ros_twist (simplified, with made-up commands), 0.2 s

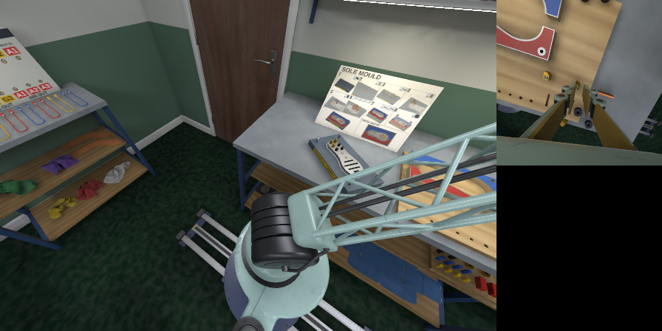R -712 -503 87, 2 0 -100, -98 -17 -2, 20. Base. Camera 23 147 595, 36 -52 -77, -83 -56 0

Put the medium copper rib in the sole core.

twist: {linear: {x: -0.229, y: 0.012, z: -0.007}, angular: {x: 0.00, y: 0.00, z: -0.46}}
gripper: {position: 0.020}
cmd_vel: {linear: {x: 0.000, y: 0.000}, angular: {z: 0.00}}
